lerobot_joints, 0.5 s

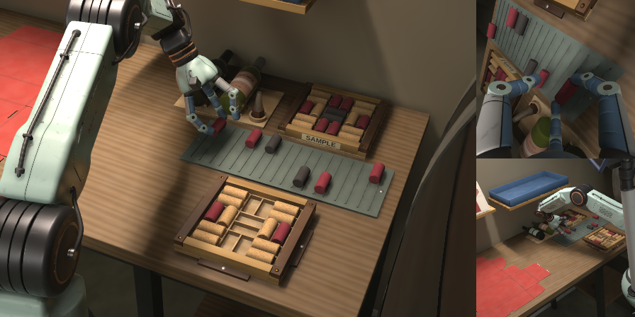R joints -3 55 59 -35 74 -63, 607 -101 73, -14 -56 -82, 11 81 -58, 56, tips 0 -35 146, 31 18 147, -32 18 147. Torso joints 292. Base. Camera -543 -395 915, 76 17 -62, 24 -97 3
{"j1.pos": -3.5, "j2.pos": 54.9, "j3.pos": 59.4, "j4.pos": -35.4, "j5.pos": 74.2, "j6.pos": -63.1, "grip.pos": 39, "thumb_x.pos": 0.0, "thumb_y.pos": -34.9, "thumb_z.pos": 146.2, "index_x.pos": 31.2, "index_y.pos": 18.4, "index_z.pos": 146.9, "middle_x.pos": -31.6, "middle_y.pos": 18.3, "middle_z.pos": 147.0, "t1.pos": 292.3, "forward.pos": 0.0, "left.pos": 0.0, "turn_left.pos": 0.0}

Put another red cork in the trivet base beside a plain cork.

{"j1.pos": 1.9, "j2.pos": 39.2, "j3.pos": 90.0, "j4.pos": -34.6, "j5.pos": 59.0, "j6.pos": -61.5, "grip.pos": 37, "thumb_x.pos": 0.0, "thumb_y.pos": -34.9, "thumb_z.pos": 146.0, "index_x.pos": 28.2, "index_y.pos": 17.4, "index_z.pos": 146.0, "middle_x.pos": -28.6, "middle_y.pos": 17.3, "middle_z.pos": 146.0, "t1.pos": 292.3, "forward.pos": 0.0, "left.pos": -0.2, "turn_left.pos": 0.0}
